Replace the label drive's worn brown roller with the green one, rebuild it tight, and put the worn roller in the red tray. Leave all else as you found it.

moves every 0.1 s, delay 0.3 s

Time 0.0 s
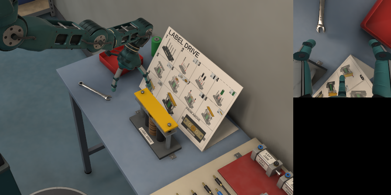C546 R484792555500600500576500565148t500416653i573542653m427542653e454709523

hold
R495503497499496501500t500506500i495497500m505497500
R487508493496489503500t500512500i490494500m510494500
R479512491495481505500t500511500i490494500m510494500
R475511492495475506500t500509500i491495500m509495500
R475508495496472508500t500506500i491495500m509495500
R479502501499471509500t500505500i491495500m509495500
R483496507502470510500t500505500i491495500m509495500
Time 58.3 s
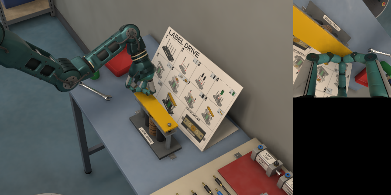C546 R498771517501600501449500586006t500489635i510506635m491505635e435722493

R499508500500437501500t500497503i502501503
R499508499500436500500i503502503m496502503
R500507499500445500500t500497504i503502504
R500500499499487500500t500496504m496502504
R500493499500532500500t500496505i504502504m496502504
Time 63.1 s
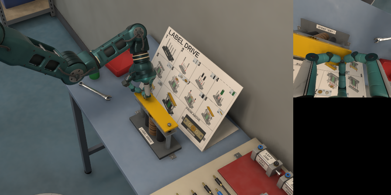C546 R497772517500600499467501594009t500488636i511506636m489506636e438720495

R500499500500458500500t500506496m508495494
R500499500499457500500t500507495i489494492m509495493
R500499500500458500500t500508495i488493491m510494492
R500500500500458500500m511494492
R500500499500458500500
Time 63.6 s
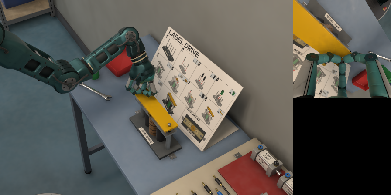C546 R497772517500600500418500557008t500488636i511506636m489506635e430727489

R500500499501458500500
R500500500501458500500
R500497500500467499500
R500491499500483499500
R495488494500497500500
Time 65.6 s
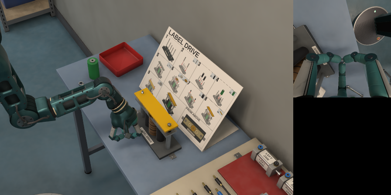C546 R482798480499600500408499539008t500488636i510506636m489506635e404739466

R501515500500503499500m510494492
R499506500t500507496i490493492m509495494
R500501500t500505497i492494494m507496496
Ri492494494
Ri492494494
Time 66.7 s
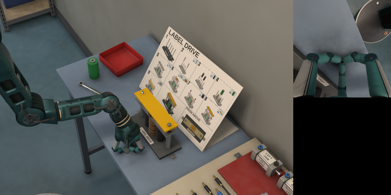C546 R484811479500600500413500549008t500488636i510506636m489506636e407739467

Rt500499500i501500500m499500500
R500501500t500498500i501501500m499501500
Rt500498499i502501499m498501499
Rt500497500i502501500m498501500
Rt500494500i506503500m495503500
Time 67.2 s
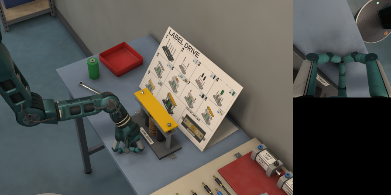C546 R484811479500600500413500549010t500487636i511507636m488507636e407739467

Rt500493501i506504501m494503501
Rt500493501i507504501m494504501
hold
R500493500499501500500i503502501m497502501
R500481500499503500500t500500501i501500501m499500501
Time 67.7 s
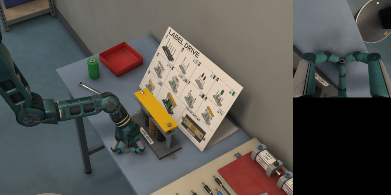C546 R484811479500600500413500549022t500480636i516509636m483510636e407739467

R503467500500508500500t500504499i498499499m503499499
R506456500500514501500t500507497i493496496m507496496
R509452500500517501500t500501499i499499499m501499499
R511454500500519500500t500503499i496497498m504498498
R513459500500519500500t500498502i502501502m498501502
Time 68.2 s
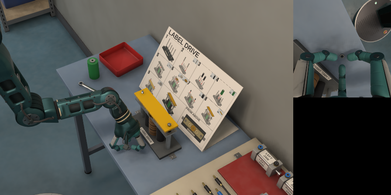C546 R484801479501600500417501556026t500480636i519511636m482511636e408739467

R516462500500519501500
R517464499500519501500i502501502
R518466499500519501500
R520467499500519501500
R521469499500519500500
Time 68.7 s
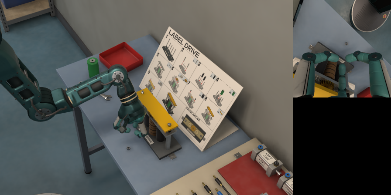C546 R491779479500600500440500580022t500481636i517510636m483510636e421735472

R526469498499517500500
R532469498499515500500
R536473498500514500500
R536484498500515500500
R531497499500517500500
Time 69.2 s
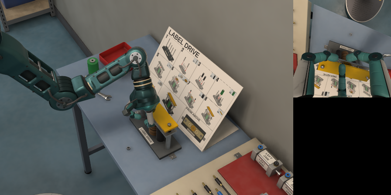C546 R503762478500600500470500595023t500480636i517510636m483510636e440725477

R523507499500518500500
R516519499500518500500
R512533499500517500500
R508537500500514500500
R503530500500508499500
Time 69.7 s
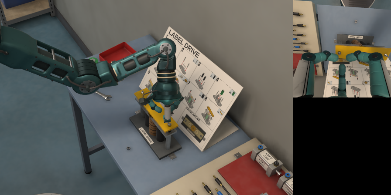C546 R518759477500600500499500600023t500480636i517510636m483510636e456710479

R500519500500504499500
R499509500
hold
hold
hold
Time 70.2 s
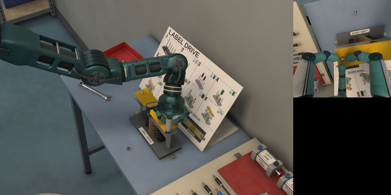C546 R521773477500600500517500599023t500481636i517510636m483510636e461704479

hold
Rt500505500i496498500m504498500
hold
Rt500505500i496498500m504498500
Rt500504500i496498500m504498500
Rt500504500i496498500m504498500
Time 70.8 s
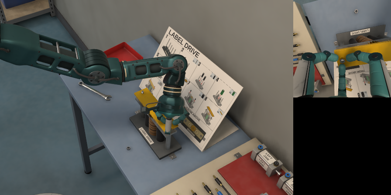C546 R521773477500600500517500599019t500483636i516509636m484509636e461704479

Rt500499500i499499500m504498500
Rt500501499i497498498m503498498
Rt500506495i491495493m509495493
Rt500512491i485491487m514492487
Rt500511492m514492488
R500500500500490500500t500508495i489493491m511494491
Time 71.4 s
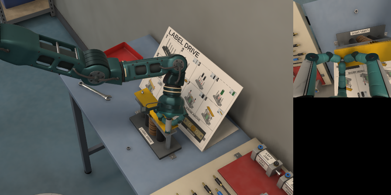C546 R521773477500600500517500599011t500486636i512507636m489507636e461704479

R500501500500472500500
R500501500500459500500i488493490m512493490
R499501500500454500500t500509493i486492489m513492489
R499501500500453500500t500511492i485491487m515491487
R499501500500453500500i484490487
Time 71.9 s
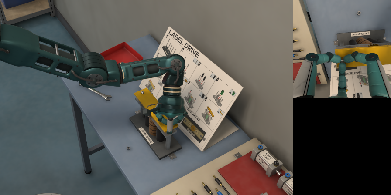C546 R521773477500600500491500600010t500488635i512507636m489507636e454712478

R499501500500453499500m516491486
R499501500500453499500
R499501500500453500500
R499502500500454500500
R499501499500464499500
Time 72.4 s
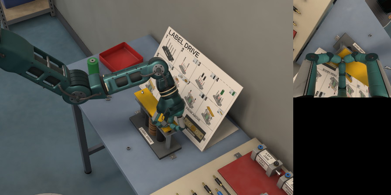C546 R521773477500600500420500560009t500488635i512507636m489507636e442724473

R500501499500481499500
hold
hold
hold
Rt500506496i491495494m509495494
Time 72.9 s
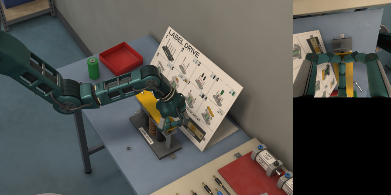C546 R521773477500600499400500506009t500488635i512507636m489507636e439726469

R499500500t500500501i499500500m501500500
Rt500499500i501500500m499500500
R500499500t500498500i502501500m498501500
R500493500t500498499i502501500m498501500
R500488500t500497500i503501500m498501500
R500490500m498501500
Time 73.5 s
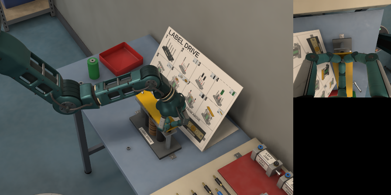C546 R521773477500600500400500507011t500486636i512507636m488507636e439727469

hold
Rt500499500
hold
hold
R500500500500516500500t500504500i496498500m504498500
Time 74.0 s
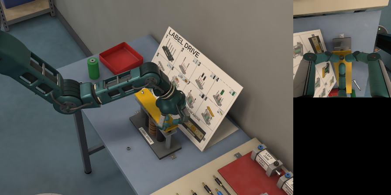C546 R521769477500600500400500507018t500483636i515509636m485508636e439726469

R500500500500533500500t500503499i496498498m504498498
R500500501500541500500t500501500i499499500m501499500
R501499501500541500500t500501500i498499499m502499499
R501500500500541500500t500505497i493496495m507496495
R501500500500538500500t500500501i500500501m501500500
R500500500500524500500t500503498i495497497m505497497
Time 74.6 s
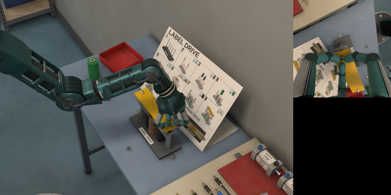C546 R521770477500600500413500549012t500485635i512507635m488507635e443723473

R500499500499509500500t500499502i503501503m497502503
Rt500502500i498499500m502499500
R500499500500500500500t500499502i503502503m497502503
R500501500500504500500i502501502
R500509501501525500500
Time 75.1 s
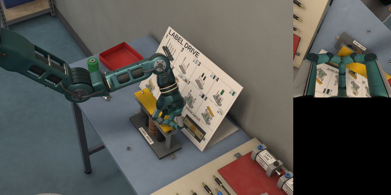C546 R521769477500600500442501582005t500488635i509505634m491505634e447720476

R500515501500539500500
R500511500500509500500
R499508500500467501500
R499507500500443501500i502501503m498501503
R499507499499437501500m497502503
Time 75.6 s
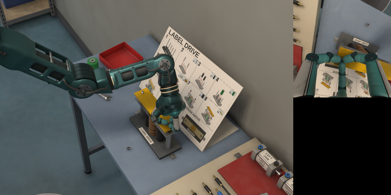C546 R521772477501600500473500596007t500487636i510506634m491505634e451715477

R499507499499437500500i503502504m497502504
R499506499500445500500
R500500499500484500500i503502505m496502505
R499493499500529500500t500500501i504502505
R500492500500555500500m496502504
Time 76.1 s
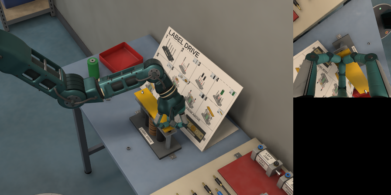C546 R521772478500600500405500530007t500487636i510506634m491505634e440725470

R501496501500561499500i501500500m499501501
R501505500499562500500t500500499i499499498m501499498
R500513499499557500500
R501511499499517500500
R499508500500470500500t500498502
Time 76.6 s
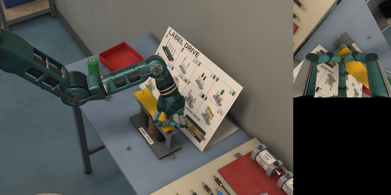C546 R521770478500600501441499581012t500487637i513507638m487508639e448718476

R499506501500444500500i497499499m503499498
R499506501500438500500t500499502i495497497m505497497
R499506501500437500500
R500505500500442500500m505497497
R500499499500479500500
